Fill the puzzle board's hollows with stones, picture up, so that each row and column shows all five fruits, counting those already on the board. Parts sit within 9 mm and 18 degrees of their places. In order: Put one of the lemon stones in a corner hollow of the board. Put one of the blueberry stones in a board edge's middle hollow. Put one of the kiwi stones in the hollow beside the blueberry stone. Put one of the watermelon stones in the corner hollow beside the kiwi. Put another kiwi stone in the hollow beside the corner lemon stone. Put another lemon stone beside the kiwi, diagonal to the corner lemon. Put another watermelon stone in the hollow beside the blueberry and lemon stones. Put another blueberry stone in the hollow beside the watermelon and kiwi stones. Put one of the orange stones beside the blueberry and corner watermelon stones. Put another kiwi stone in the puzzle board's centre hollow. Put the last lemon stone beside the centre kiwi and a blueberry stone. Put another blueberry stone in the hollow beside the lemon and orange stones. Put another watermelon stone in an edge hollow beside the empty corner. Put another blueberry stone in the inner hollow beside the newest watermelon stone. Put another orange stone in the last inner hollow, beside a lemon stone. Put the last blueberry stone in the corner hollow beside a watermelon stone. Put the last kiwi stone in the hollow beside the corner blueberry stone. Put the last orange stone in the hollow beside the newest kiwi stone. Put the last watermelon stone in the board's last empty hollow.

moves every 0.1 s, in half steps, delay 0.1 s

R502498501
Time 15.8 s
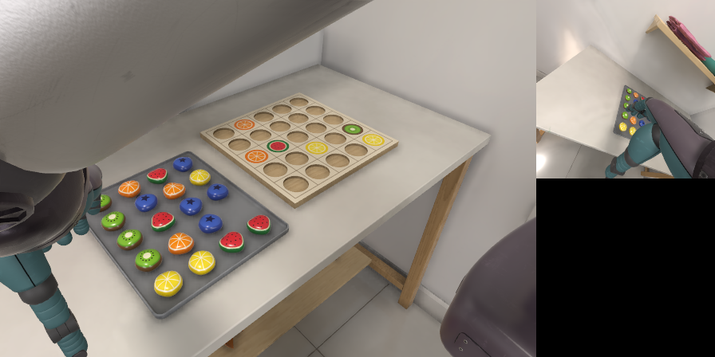C539 R460565295500600500447500585096t515488623i521606624m504606625r487607622l472604602e555471280

hold
Ri501500500r500489501l500498501
Ri502500500m501500500r500458494l502476507
Ri502500500m502500500r502437467l506446496
Rm502500500r503451448l507440468
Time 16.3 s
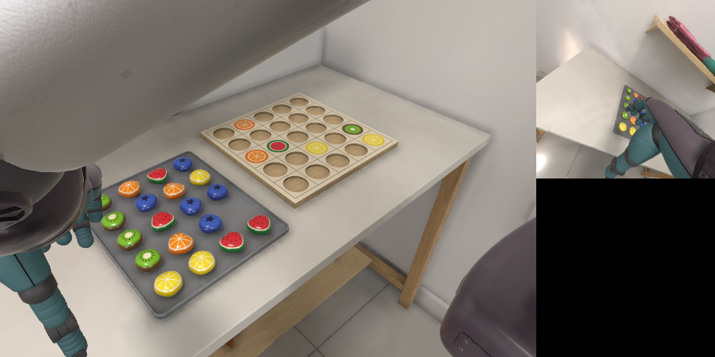C539 R460565295500600500447500585096t515488623i523605624m505606625r487575619l473588608e555471280

Rl505463455
Rl501490466
hold
Rr500500498l500502495
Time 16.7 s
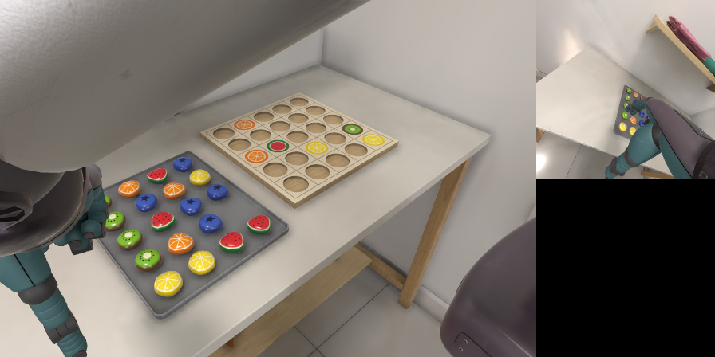C539 R460565295500600500447500585096t515488623i523606624m506606625r490539570l478538563e555471280

R502504501r500501496l501501497
R502518501r500501496e498520499
R502536501r500500498l500500499e498538499
R502554501r500500499e498554499
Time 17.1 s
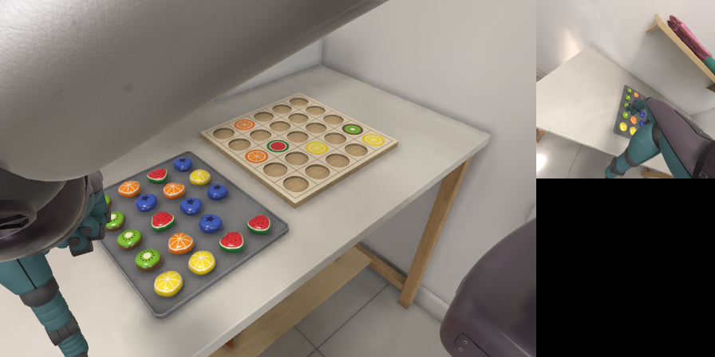C539 R460567295500600500447500585096t515488623i523606624m506606625r490540567l479539560e555474280

R502564501e495560496
R502564501e495560496
R502560501e497558497
R503556499e498556499
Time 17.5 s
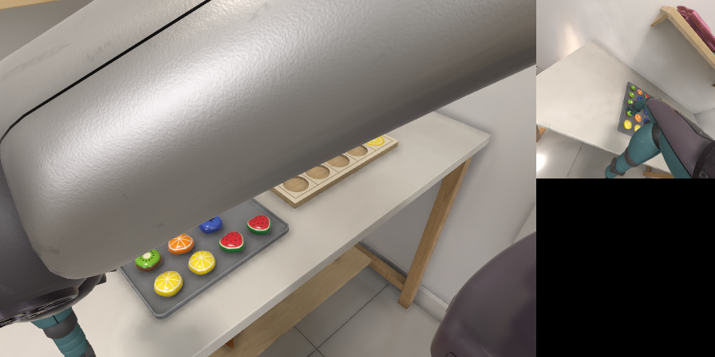C539 R460578295500600500447500585096t515488623i523606624m506606625r490540566l479539560e554483279

R503548499e500554500
R502536501e505550504
hold
hold
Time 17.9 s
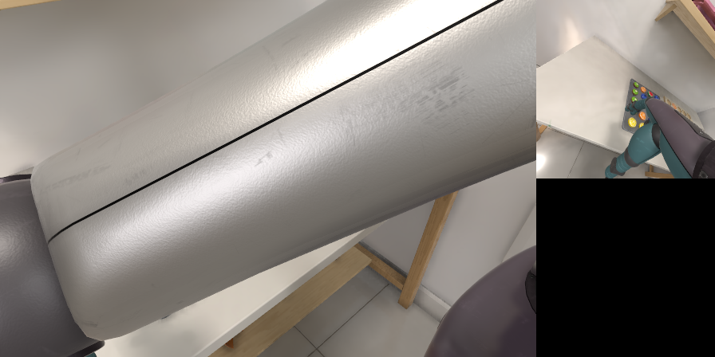C539 R460584295500600500447500585096t515488623i523606624m506606625r490540566l479539560e555490280

hold
hold
R504506506500496500500t500503501i500496501m500496500
R504510512500492500500t500512501i500485501m500488500
R506518528500482500500m500488500
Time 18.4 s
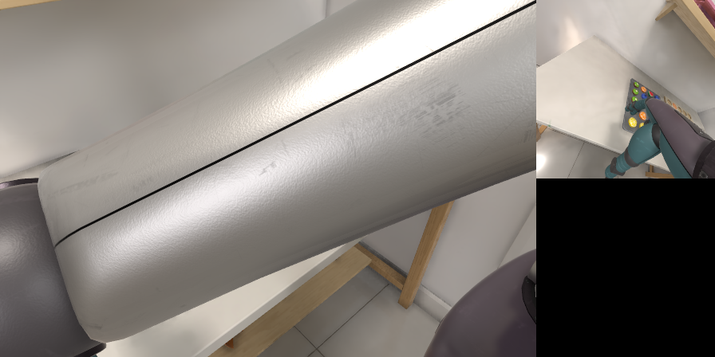C539 R460585296500600500447500585096t515490624i523602625m506604625r490540566l479539560e555491280

R505524541500474500500t500512500i501489500m500488500
R507534559500464500500t500511500i501490500m500488500
R507540568499458502500t500506500i500495500m500489500
R509544575499452502500t500506500i500496500m500495500
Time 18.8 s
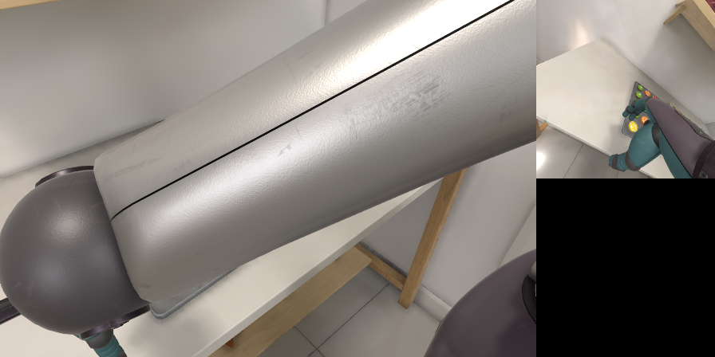C539 R460589302501600500434500576065t515506624i524585626m506587625r490540566l479539560e556490285

R510546577499450502500t500505500i500498500m500497500
R510546577499450502500t500508500i500496500m500496499r500500499l500500499
R509546579501450503500t500502500i500499500m500499500r499500500l501500500
R510548577502452501500r499500500
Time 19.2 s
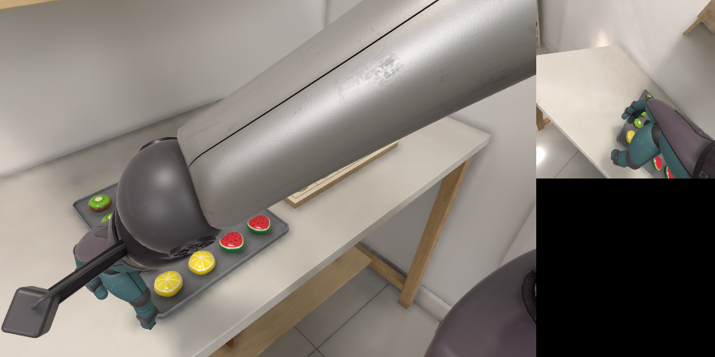C539 R461597315500600500416500555053t515513624i524581626m506581625r490540566l479539559e554489295

R510548577500452500500r500500501
R509548575500454500500
R510546573499454502500
R507544568499458502500
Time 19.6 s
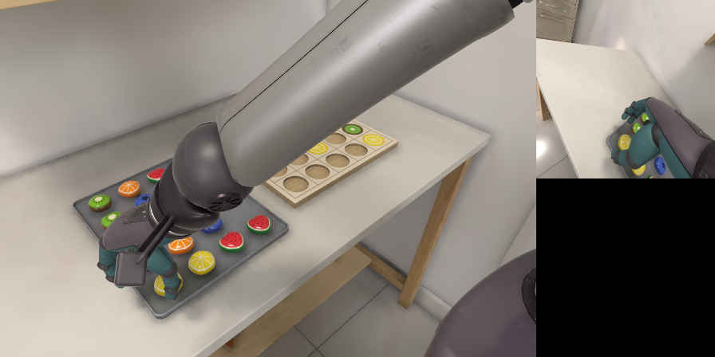C539 R463605327501600500405501530056t515512624i524582626m506582625r490540567l479539560e550490314

R508542561499462502500r500500499
R506536550499470502500
R506530535499478502500
R505518519
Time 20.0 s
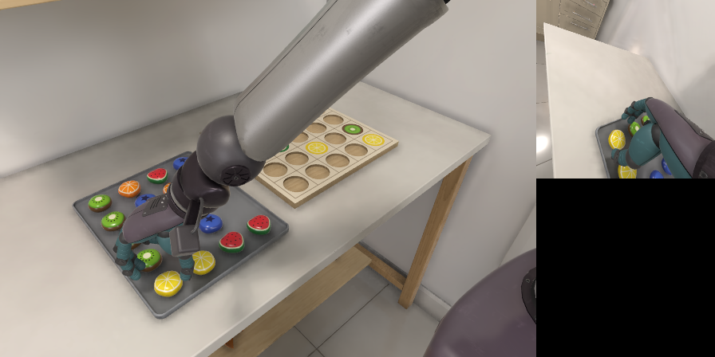C539 R463612336500600500400500510056t515511624i524582626m506582625r490540566l479539560e550495335

R503510510499494502500
hold
R502500501
hold
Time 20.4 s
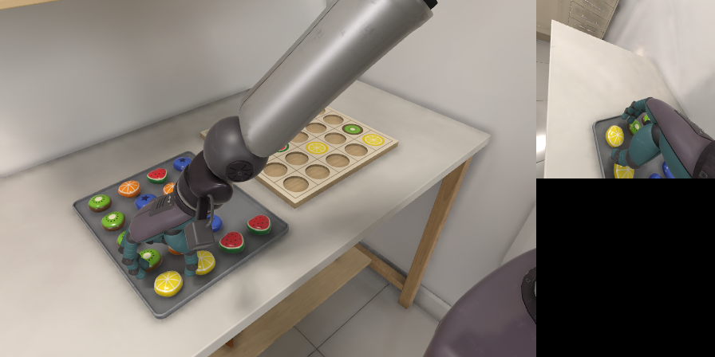C539 R464614338499600500400499506056t515511624i524582626m506582625r490540566l479539560e550497338

hold
hold
hold
R504496500
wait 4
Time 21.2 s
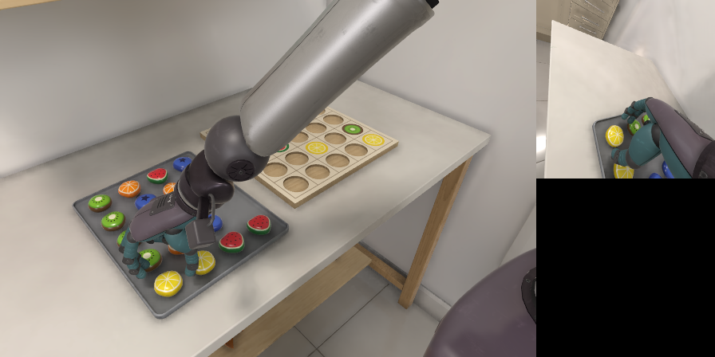C539 R464614338499600500400499506056t515511624i524582626m506582625r490540566l479539560e551496339

R502502501
R502506501
R500510500
R500512500
R498514499
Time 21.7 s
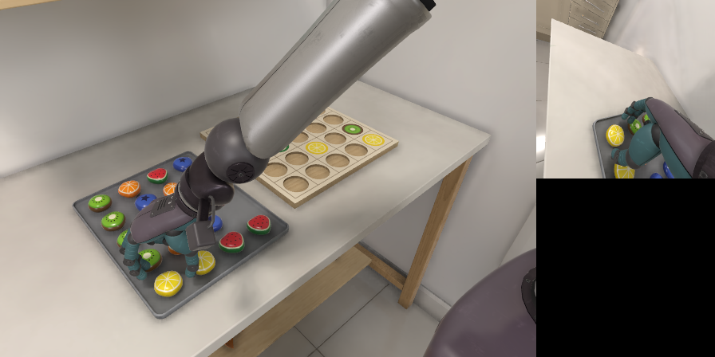C539 R464616338499600500400499506056t515511624i524582626m506582625r490540566l479539560e550497338

R500514500
R500514500
R502514501
R503512499
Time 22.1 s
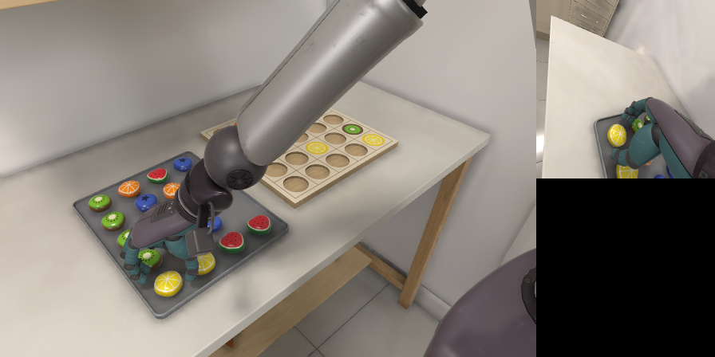C539 R463618338499600500400499506056t515511624i524582626m506582625r490540566l479539560e547498338

R503512499
R503512499
R503514499
R503514499
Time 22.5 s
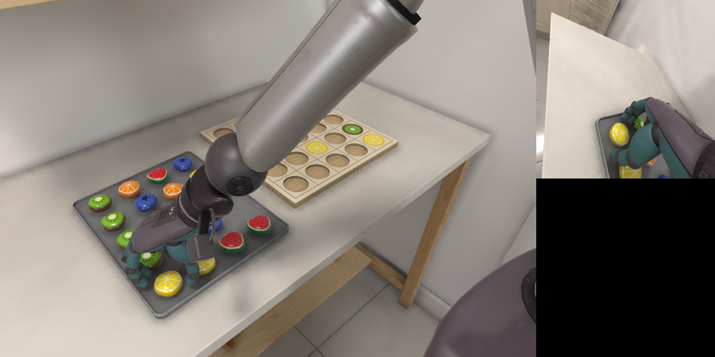C539 R463620338499600500400499506056t515511624i524582626m506582625r490540566l479539560e546499338

R503514499
R502514501
R502514501
R503498499
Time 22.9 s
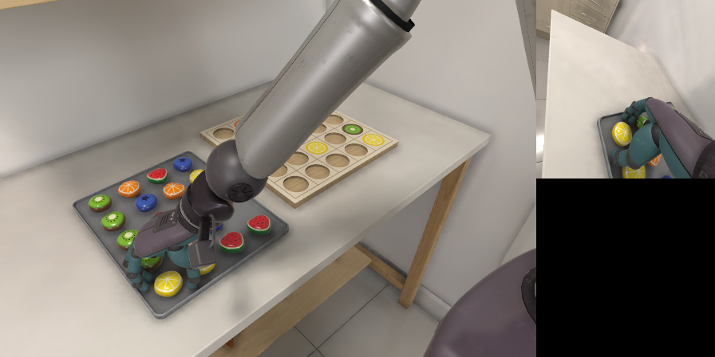C539 R463622338499600500400499506057t515511624i524582626m506582625r490540566l479539560e544500337

hold
Rt500501500
Rt500501500
hold
R502498501m501500500
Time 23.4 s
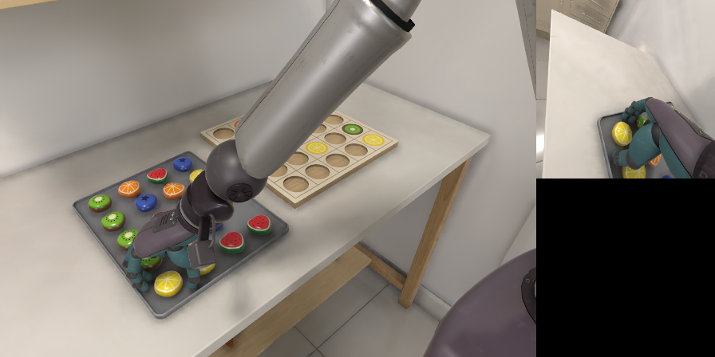C539 R463622338499600500400499506056t515511624i524582626m507582625r490540566l479539560e544500337

hold
hold
R502500501
Rm499500500
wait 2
Rt500511500i500490500m500489500
Rt500512500i500488500m500488500
Rt500512500i500489500m500489500
Rt500504500
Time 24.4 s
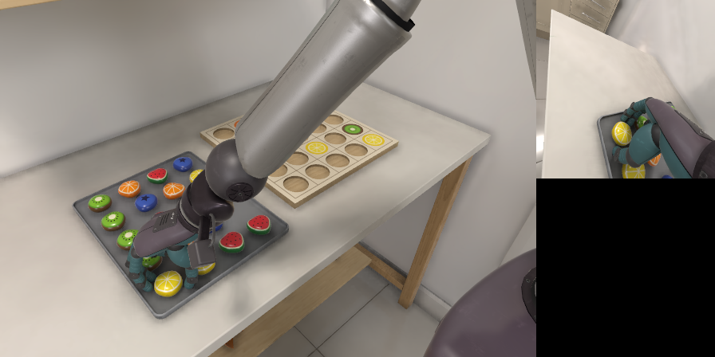C539 R463622338500600500400500506039t515519625i524573626m506572625r490540566l479539560e544500337

Rt500501499i500498499m500499499
Rt500506499i499497499m500498499r500500498l500500498
Rt501511498i499495499m500496499r500500497
Rt501512498m500496499r500500497l500500497
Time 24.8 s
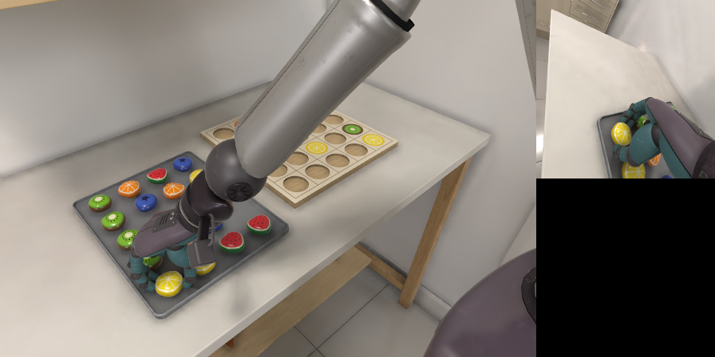C539 R463622338500600500400500506037t515519624i524571625m506570625r490540565l479539559e544500337

R503496499t501513498i499494499m500495499r500500497
R503486499i499493499r500500497l501501497
R503468508r500500497
R505448526502504501500r500500497l501501498
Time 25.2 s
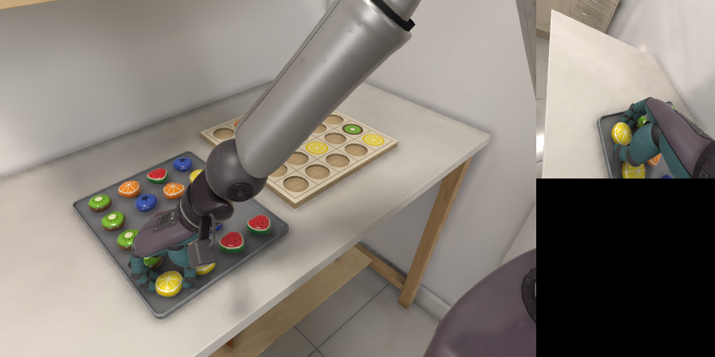C539 R463621338500600500400500506035t515520624i524570626m506570625r490540561l479540555e546499338

R509440553500508500500m500495498r500501497l500500498
R510446588500514500500
R513460617500520500500r500501498l500500498
R517476636500522500500
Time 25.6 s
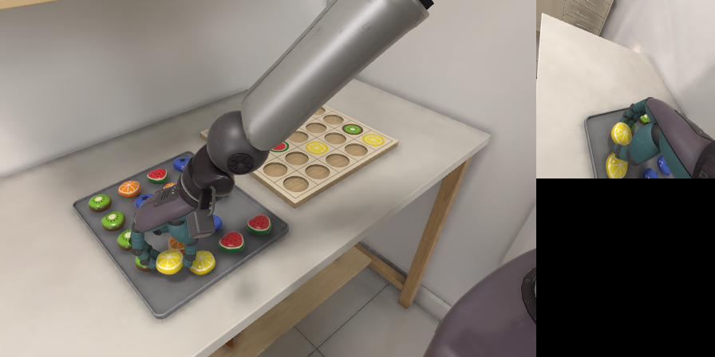C539 R464613348499600500401499511035t515520624i524570626m506570625r490541558l479540553e554498345

R517486640500524500500
R518492643500524500500m500495499r499501499l500501499
R518496643500524500500
R518498643500522500500
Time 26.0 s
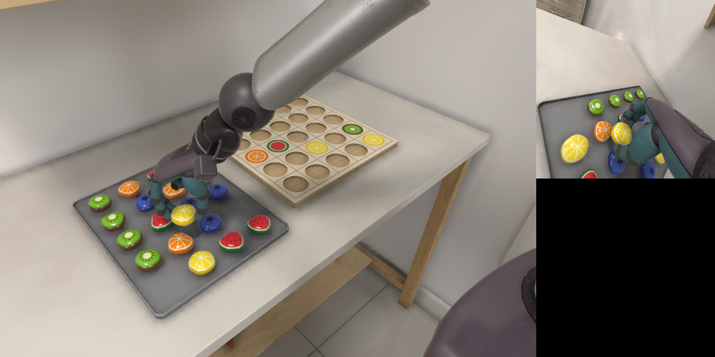C539 R467611370500600500403500524035t515520624i524570626m506570625r490541557l478541551e560501355

R518498643502522501500r500502499
R518498643502522501500
R518496643502524501500
R518498643500524500500
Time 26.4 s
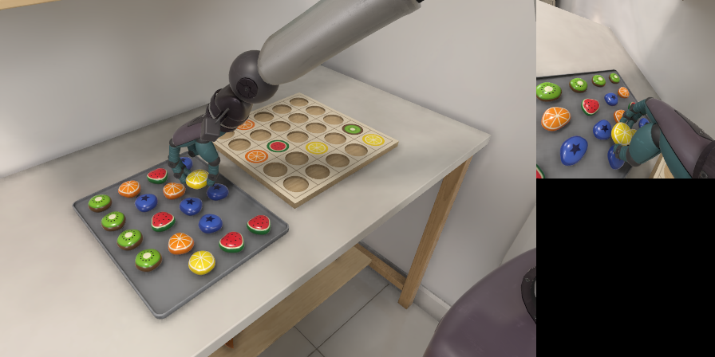C539 R469611394500600500407500536035t515520624i524570626m506570625r490543556l478541551e564507364

R518498643500524500500
R518498643500524500500
R518498643502524501500
R519500641502524501500e500562548
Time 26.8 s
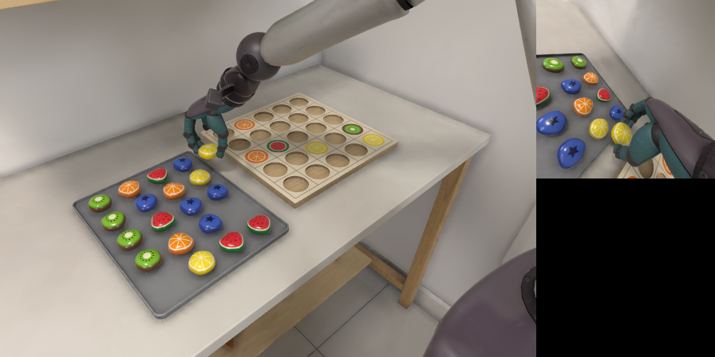C539 R472611417500600500412500548035t515520624i524570626m506570625r490543556l478541551e565515371

R517502636502522501500e497566546
R516506623502520501500
R512508600502516501500
R511512569502512501500
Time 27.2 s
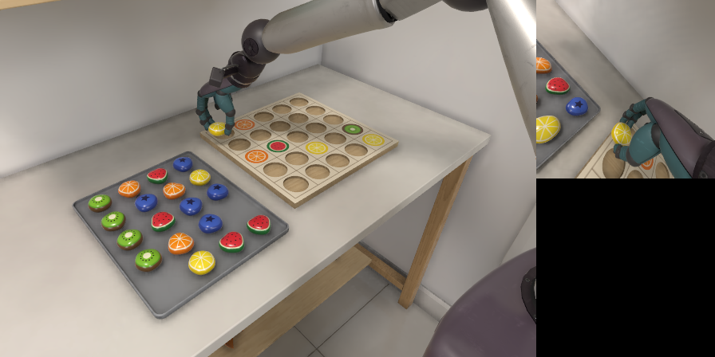C539 R474611437500600500418500557035t515520624i524570626m506570625r490543556l478541551e564523377

R507510542
hold
R501502507
hold
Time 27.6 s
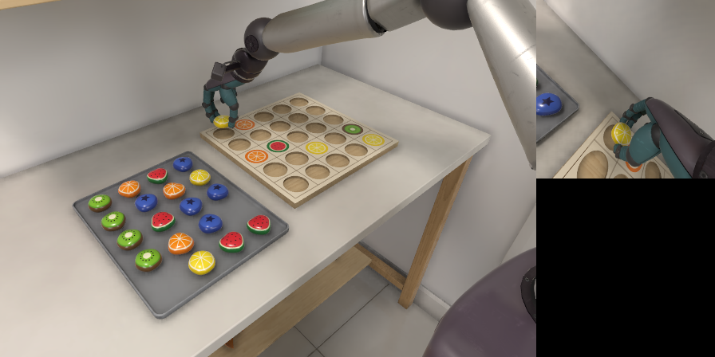C539 R475613446500600501421499561035t515520624i524570626m506570625r490543556l478541551e563528380

hold
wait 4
R501498496
hold
hold
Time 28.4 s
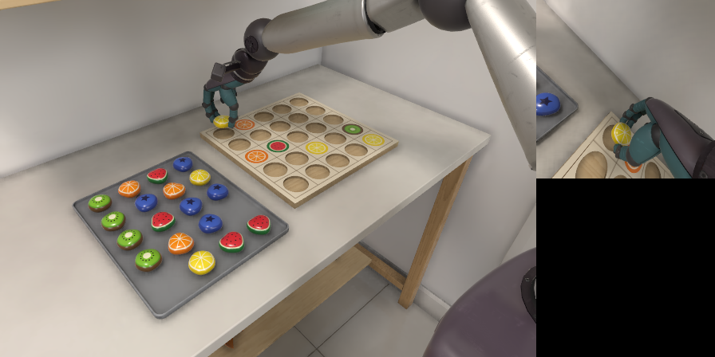C539 R475614446500600501421499561035t515520624i524570626m506570625r490543556l478541551e563529380

hold
R503512499
R503526499
R503532499497500501500
R503526499
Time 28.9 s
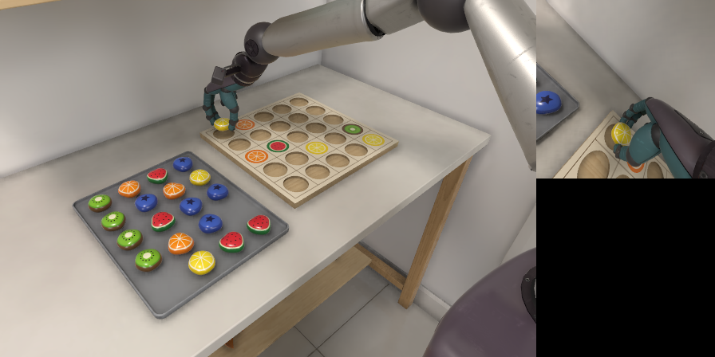C539 R475617446500600501421500561035t515520624i524570626m506570625r490543556l478541551e562530380

R503514499
hold
hold
hold
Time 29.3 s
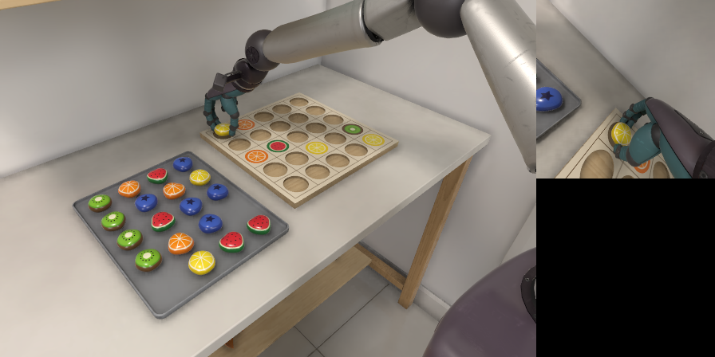C539 R475619446499600500421500561035t515520624i524570626m506570625r490543556l478541551e563531381

hold
R503496499t500506499i500497499m500497499
R503494499t500499500i500499500m500499500
R503484499t500498500i500502500m500502500
R502476494t500496500i500505500m500505500
R503464471502492501500t500491500i500513500m500513500r500499502l500499502
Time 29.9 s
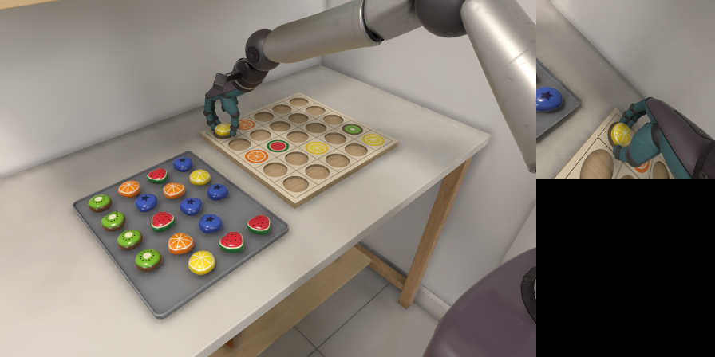C539 R475618446499600500421500561039t515517624i524572626m506571625r490543556l478541551e563530381

R502458441502482501500t500494500i500511500m500511500r500496503l501497503
R504460405500468500500i500506500m500506500r500499505l501499505
R504470377500460500500r500499503l500499503
R504482360500454500500r500501505l500500502
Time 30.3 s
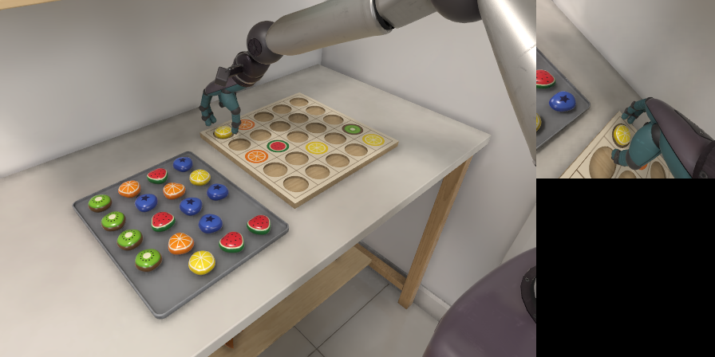C539 R475613439499600501417499555057t515511624i524583626m506582625r490541559l479539554e566525379

R505492351500452500500i500499500l500500502
R506498350498452499500
R505504351498452499500r500500502l501500502
R505508364498456499500
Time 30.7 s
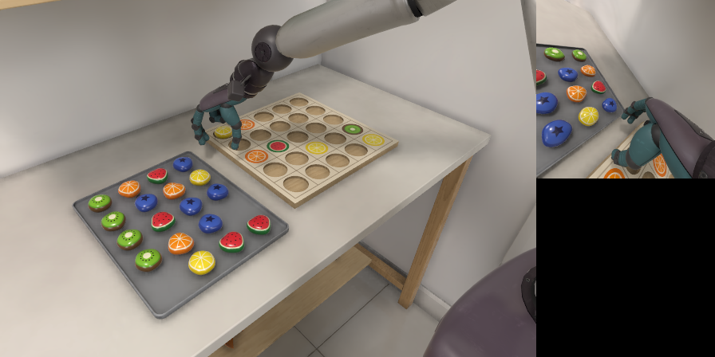C539 R476611413499600501404499529056t515511624i524582626m506582625r490541564l478539557e576516376

R504514383500462500500r500499501l500500502
R504518415500472500500r500499501
R503520445500482500500l500500501
R502516473
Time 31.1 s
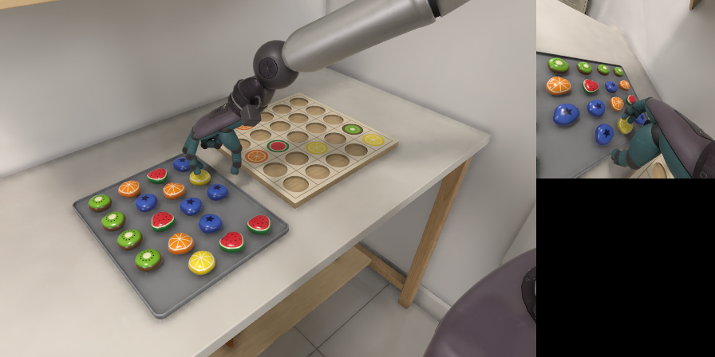C539 R476613396500600501400499510056t515511624i524582626m506582625r490541566l478539559e578516376

hold
hold
hold
hold
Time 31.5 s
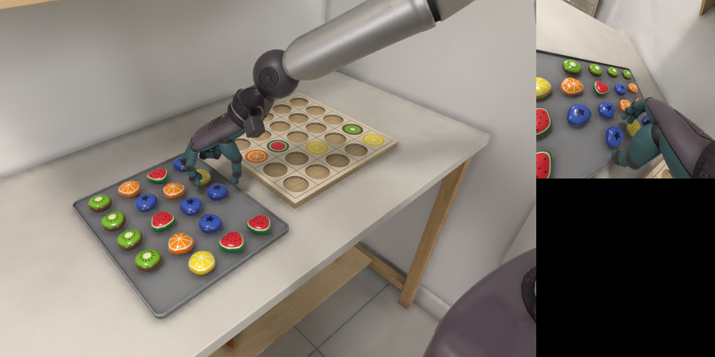C539 R476615392500600500400500506056t515511624i524582626m506582625r490540566l479539560e577517376

R503520497
R504538495
R504546495
R503538497
R501522496499500502500
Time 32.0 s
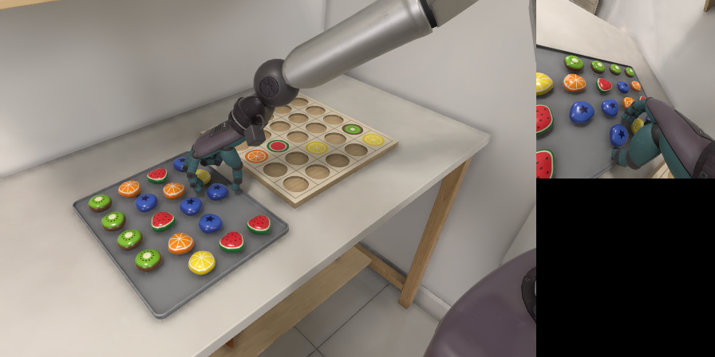C539 R477620392500600500400500506056t515511624i524582626m506582625r490540566l479539560e576518377

hold
hold
R503500499
Rt501501500
hold
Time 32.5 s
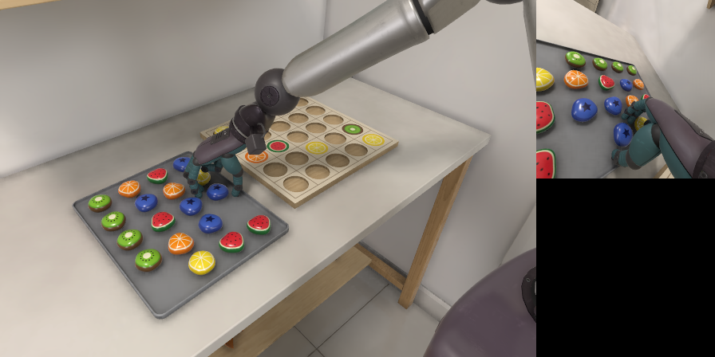C539 R477622392499600500400499506056t514511624i524582626m506582625r490540566l479539560e576520378

Rt501512500i500488500m500488500
hold
Rt500512500i500493500m500489500
Rt500503500i500496500
Ri500497499m500498499
